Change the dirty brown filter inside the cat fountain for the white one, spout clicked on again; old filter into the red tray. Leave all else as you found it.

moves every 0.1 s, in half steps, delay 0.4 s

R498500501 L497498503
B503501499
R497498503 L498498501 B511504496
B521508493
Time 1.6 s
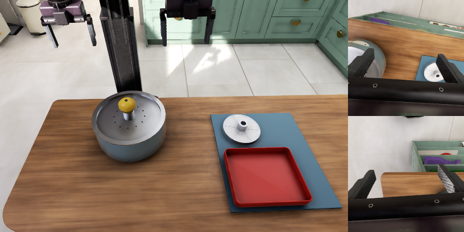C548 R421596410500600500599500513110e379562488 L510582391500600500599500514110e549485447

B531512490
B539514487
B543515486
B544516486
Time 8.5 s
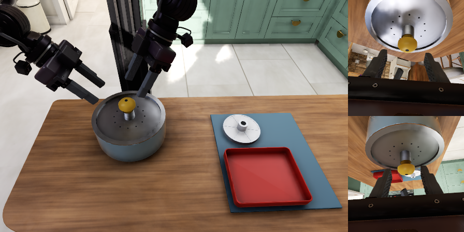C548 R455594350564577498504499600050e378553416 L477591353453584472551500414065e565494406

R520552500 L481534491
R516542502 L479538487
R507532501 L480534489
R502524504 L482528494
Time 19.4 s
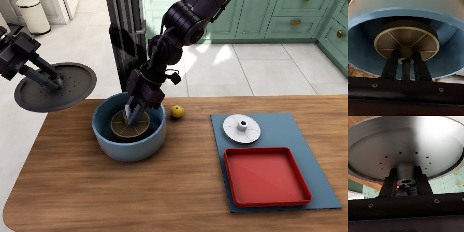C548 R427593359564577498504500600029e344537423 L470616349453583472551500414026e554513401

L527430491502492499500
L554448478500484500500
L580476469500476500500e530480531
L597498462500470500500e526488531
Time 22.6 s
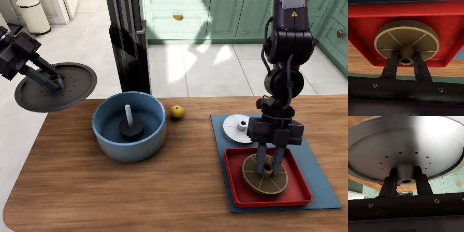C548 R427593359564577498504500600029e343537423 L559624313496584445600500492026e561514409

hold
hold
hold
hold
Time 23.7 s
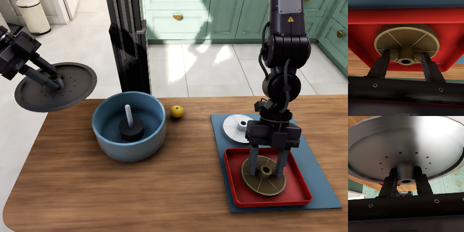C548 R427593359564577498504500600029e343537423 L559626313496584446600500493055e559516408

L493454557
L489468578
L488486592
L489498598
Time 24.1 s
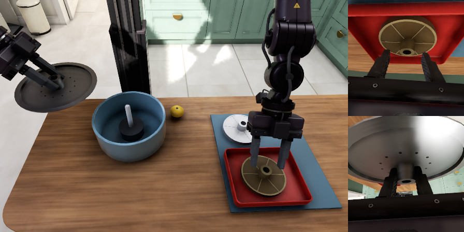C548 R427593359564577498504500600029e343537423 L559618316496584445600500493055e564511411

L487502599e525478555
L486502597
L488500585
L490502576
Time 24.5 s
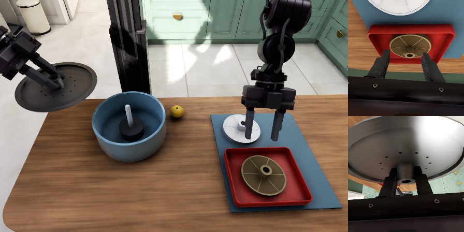C548 R427593359564577498504500600029e343537423 L557613334497584445600500493055e574504425

L493500555
L494500537
L497500519
hold
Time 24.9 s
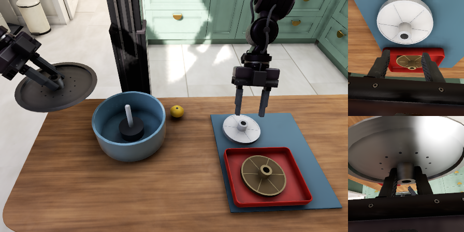C548 R427593359564577498504500600029e344537423 L555614354496584445600500493055e579499437

L499498503
hold
L499500503500500500495
L498508496
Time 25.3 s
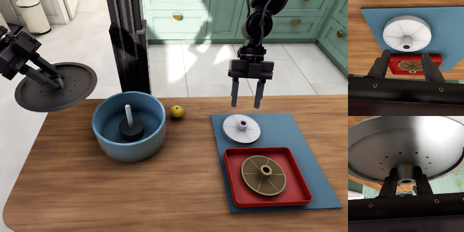C548 R427593359564577498504500600029e344537423 L554614360496584445600500493055e580498442

L498516490
L497528482
L497538477
L497538477
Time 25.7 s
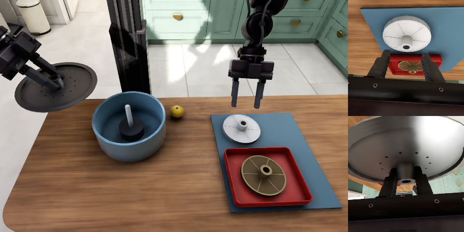C548 R428593359564577498504500600029e344537423 L554614360496584446600500493055e580498443

L498530479
L499522487
L499516492500500500473e490510476
L498508494
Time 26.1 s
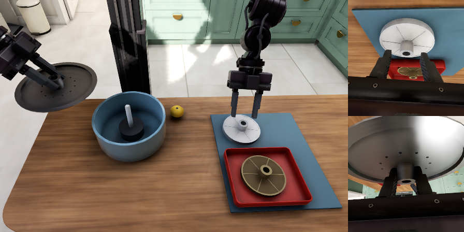C548 R427593359564577498504500600029e344537423 L554622356496584446600500493050e578502437

hold
L499500503
hold
hold
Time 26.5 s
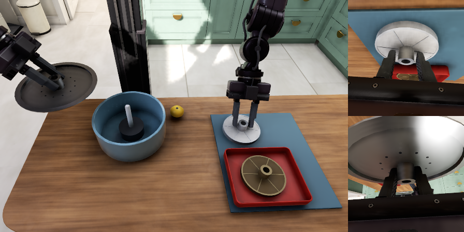C548 R428593359564577498504500600029e344537423 L553627352496584446600500493029e576506431

L498484501
L494466502
L483442501
L472424501
L461408499500504500500
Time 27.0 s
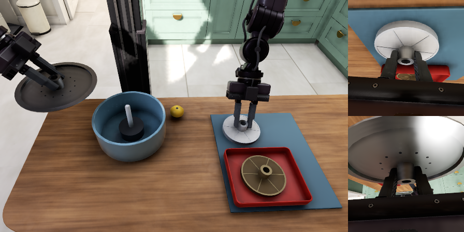C548 R427593359564577498504500600029e344537423 L553627352496584446600500493027e575506430

L450406499500508500500
L434412497500514500500
L419424497500520500500
L405442496500526500500
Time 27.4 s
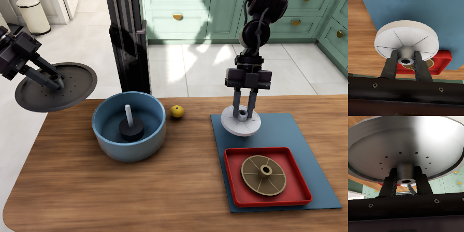C548 R428593359564577498504500600029e344537423 L549613352496584446600500492027e578501436

L396460495500532500500e494500466
L394476496498536501500e489502453
L400488498498538501500
L400494500500538500500
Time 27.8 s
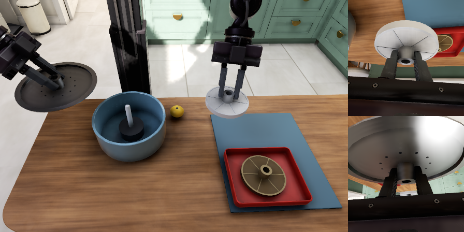C548 R427593359564577498504500600029e344537423 L534595351489584447598500480027e580496440

L400498500500538500500
L400498500500538500500
L402498499501538502500
L403498501500538500500e462512434
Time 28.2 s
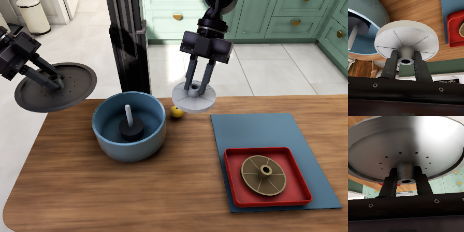C548 R427593359564577498504500600029e344537423 L511591350475584451589500454027e578496432

L406498502500536500500e457508433
L416502502500532500500e458506440
L429508501500526500500
L453516502498518501500
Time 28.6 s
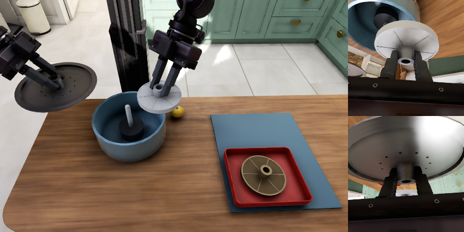C548 R427593359564577498504500600029e344537423 L489591349462584461572500430027e572500419

L477522503498510501500
L494516502
hold
L502498504500500500500
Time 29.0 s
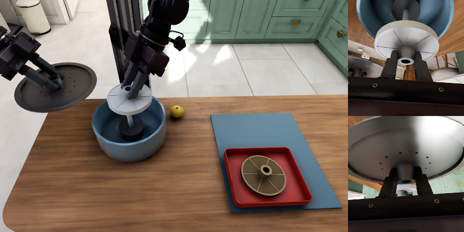C548 R427593359564577498504500600029e344537423 L472592349454584471554500416027e563502406

hold
hold
hold
L503498501
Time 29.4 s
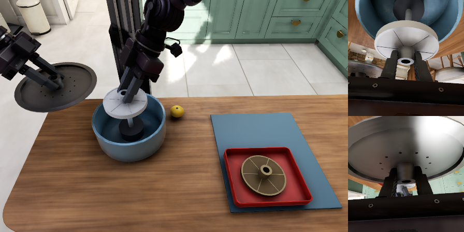C548 R427593359564577498504500600029e343537423 L470595349453584471552500414027e561504404

hold
hold
hold
L501510502
L501520502
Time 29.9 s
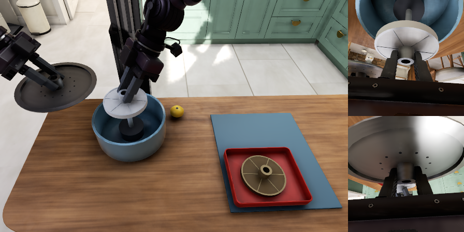C548 R427593359564577498504500600029e343537423 L470595349453584472551500414027e561504404

L501526502
L501530502
L502544504
L502556504
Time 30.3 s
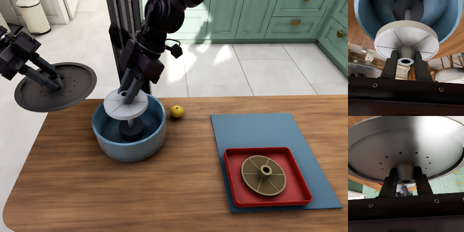C548 R427593359564577498504500600029e343537423 L470597349453584472551500414027e561504404

L500560504e478526490
L499558503
L501546502
L502530504500500500528
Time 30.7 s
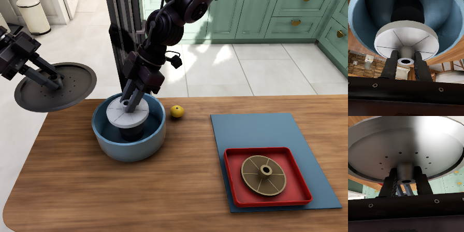C548 R427593359564577498504500600029e344537423 L470605349453584472551500414027e559508404

L502512504
L502502504
hold
hold
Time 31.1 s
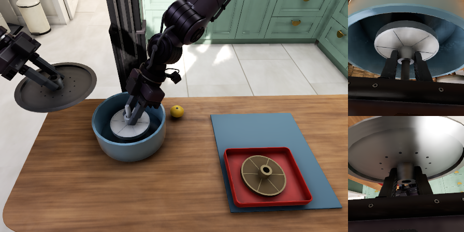C548 R427593359564577498504500600029e343537423 L470617348453584472551500414027e555514402

hold
hold
hold
hold
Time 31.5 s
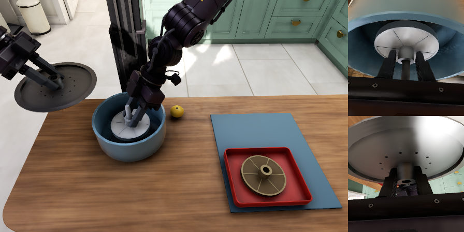C548 R427593359564577498504500600029e343537423 L470618349453584472551500414041e554515402

hold
L507486506
R503498501 L515472511
R515498500 L524454516
R533496497 L534442520500500500510
R557496491 L546440527
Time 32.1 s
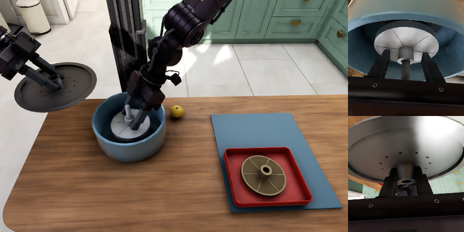C548 R427593359564577498504500600029e343537423 L470618349453584472551500414055e554515402

R574496486 L555446533e549458545
R591498484 L568460543e549460555
R600498480 L579476550e548468569
R604496479 L585490554e542476576
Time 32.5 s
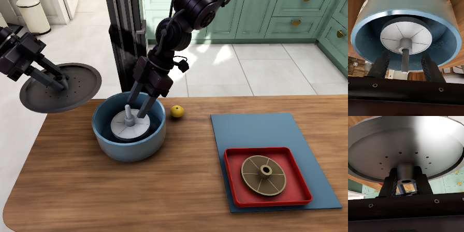C548 R432593358564577498504500600029e346538421 L477607352453584472551500414055e561509407

R601496482 L587500553e536478576
R587502486 L579524550e523488560
R570506486 L566546544e511500537
R542516491 L540562529e500512504
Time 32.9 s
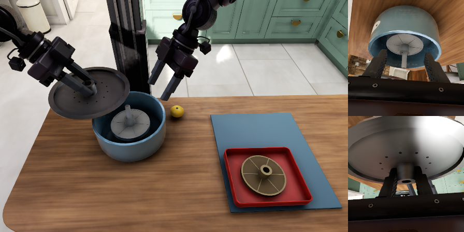C548 R453593353564577498503500600029e358543412 L493600362453584472551500414065e573501420

R517522495 L517568515e489526479
R502516499 L502556506e487526473
L499538503e489520479
L499518503
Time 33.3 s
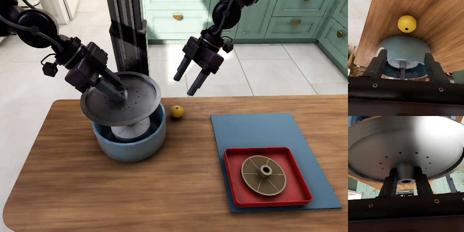C548 R472595350564577498503500600029e373545404 L509607372453584472551500414065e578498434

hold
hold
hold
L498498501
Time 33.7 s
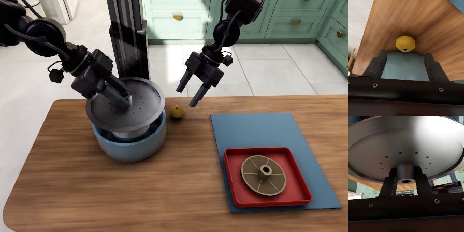C548 R473598349564577498504500600029e376545404 L510618372453584472551500414065e576503431

hold
R496496502 L496498502
L496498502
L496498502
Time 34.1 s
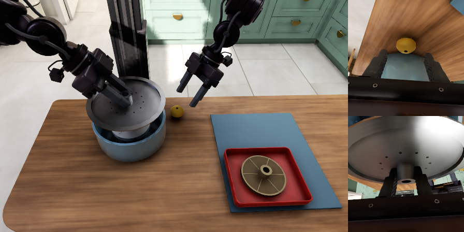C548 R473598349564577498504500600029e376545404 L511618373453584472551500414065e576503430

hold
hold
R498508501 L493508499500500500497
R496518502 L488518496
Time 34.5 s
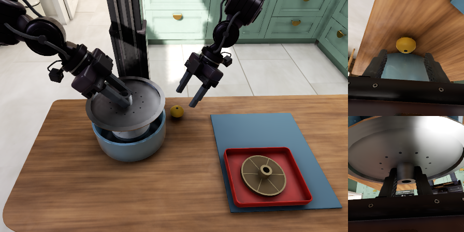C548 R473598349564577498504500600029e376545404 L510618373453584472551500414065e576503430

R497524503 L480528493
R498526501 L476534490
R499534503 L476534490
R497538503 L481530491
R497534503 L484524494
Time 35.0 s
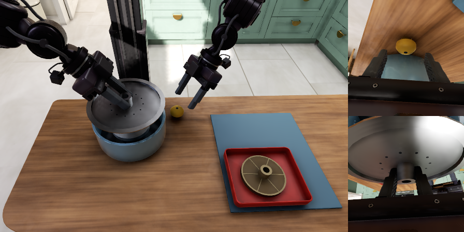C548 R473600349564577498503500600029e376546404 L509621372453584472551500414062e575505428

R497524503 L488518498
R497510503 L494508500
L496500502
hold
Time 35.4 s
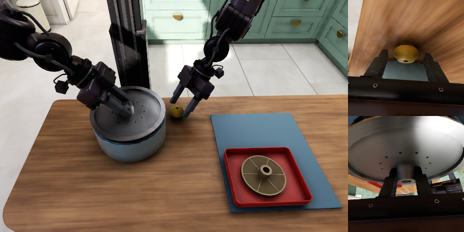C548 R473608349564577498504500600029e377547405 L505628369453584472551500414062e571511423

R498498501500500500526 L499498503500500500460
L499498503500500500460
L498498501500500500460
hold
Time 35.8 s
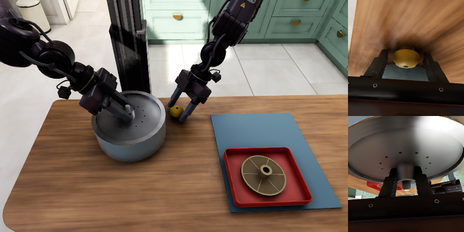C548 R473611349564577498504500600029e378547406 L503631369453584472551500414062e569513421

L499498503499500498460
L499500503499500498490
L499500503500500500490
L498500501500500500490
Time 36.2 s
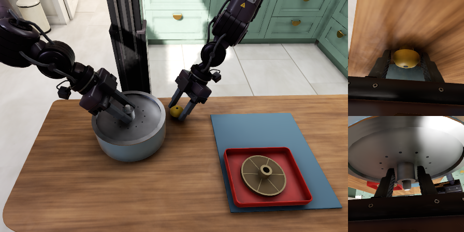C548 R473611349564577498504500600046e378547405 L503631369453584472551500414045e569513421

hold
hold
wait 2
R490488502 L499484503
R480478504 L499466503e510478502
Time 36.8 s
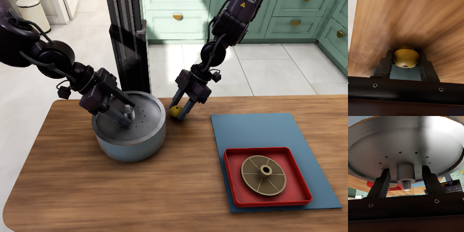C548 R473611349564577498504500600055e378547405 L503631369453584472551500414043e569513421

R467464505 L496444502
R455454506 L496426502
R443446504 L494410500
R438444506 L490400498
R440448506 L476404488
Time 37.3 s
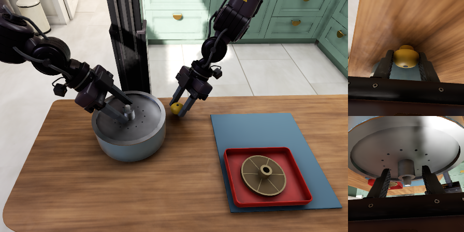C548 R470608349564577498504500600055e376547406 L504626369453584472551500414043e571510422

R447456503 L455414475
R460468502 L435438462e483494453
R472478501 L418462454e468504427
R483490501 L412482450e457510416
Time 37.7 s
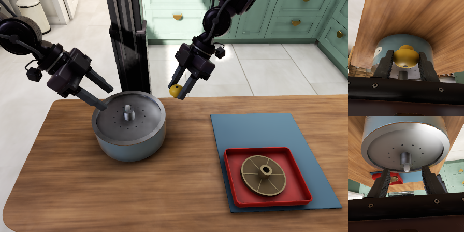C548 R458597350564577498504500600055e366544408 L502606368453584472551500414043e576501429

L412494450
L421500457
L434504467
L459514480
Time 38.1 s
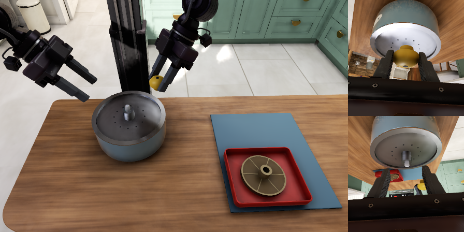C548 R450590350564577498504500600055e360542409 L487594359453584472551500414043e573499421

L479522491
L493516499
hold
L501498502
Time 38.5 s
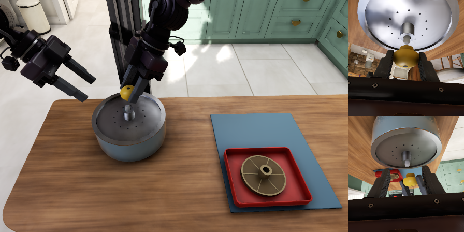C548 R450590350564577498504500600055e359542409 L471595349453584472551500414043e562503406

hold
hold
hold
R502498504
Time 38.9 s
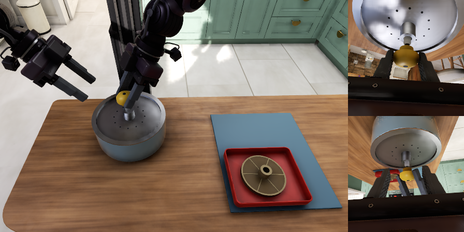C548 R450590350564577498504500600055e359542409 L470598348453584472551500414043e560505403

L502498504
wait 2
L501500502
hold
L499504503
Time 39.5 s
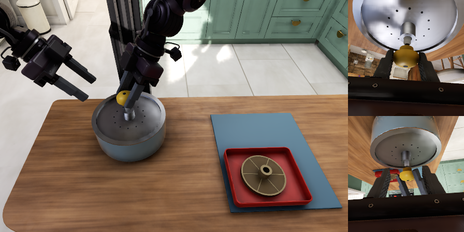C548 R450590350564577498504500600055e359542409 L470598349453584472551500414043e560505403

L499512503
L501518502
L501520502
L501520502
L499518503
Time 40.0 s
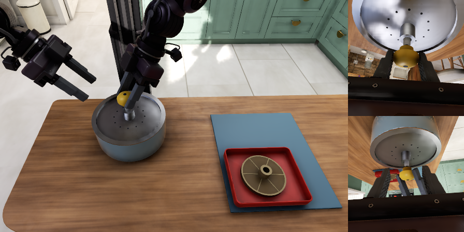C548 R450590350564577498504500600055e359542409 L470599348453584472551500414043e560505403

L499518503e490504491
L502524504
L502532504
L501538502
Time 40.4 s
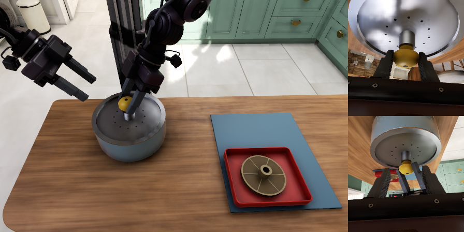C548 R450590350564577498504500600055e359542409 L470603348453584472551500414043e559508403

L501542502
hold
L502542504
hold
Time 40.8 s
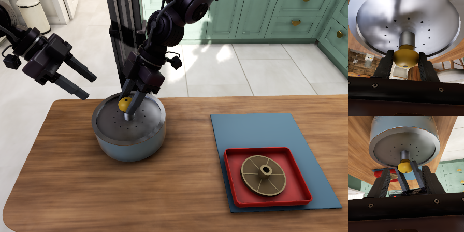C548 R450590351564577498504500600055e360542409 L470604348452583471551500414043e558508403

hold
L502530504
L502518504
L502506504
L499496503
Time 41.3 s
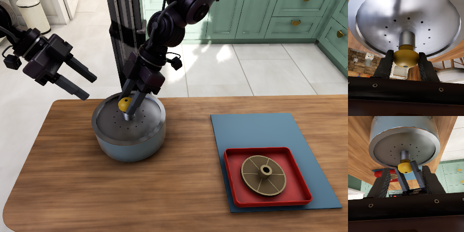C548 R450590351564577498504500600055e360542409 L470604348451582470551500414043e558508403

L499494503
hold
hold
hold
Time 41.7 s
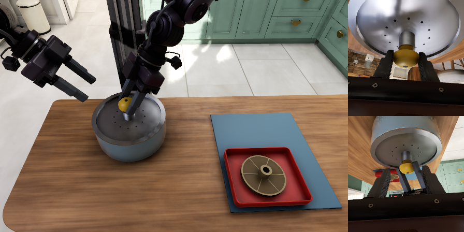C548 R450590350564577498504500600055e360542409 L470604348453583472551500414043e559508403

L499496503
L499498503500500500528
hold
hold
hold
